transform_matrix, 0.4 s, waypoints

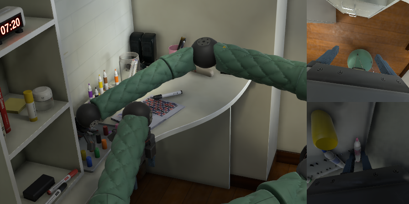R 1027 107 775, 58 35 -74, -23 94 26, 21. L 613 188 865, 0 0 -100, 0 -100 0, 110. Base. Camera 9 1191 1768, 42 -77 -49, -89 -45 -7
right matrix: -0.785 -0.228 0.576 1.027 -0.018 0.938 0.347 0.107 -0.619 0.262 -0.740 0.775; gripper: 0.021
left matrix: 1.000 0.000 -0.002 0.613 0.000 -1.000 0.001 0.188 -0.002 -0.001 -1.000 0.865; gripper: 0.110
base: 0.000 0.000 0.000

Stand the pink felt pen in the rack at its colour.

right gripper: 0.000
left matrix: 1.000 0.000 -0.002 0.613 0.000 -1.000 0.000 0.188 -0.002 0.000 -1.000 0.865
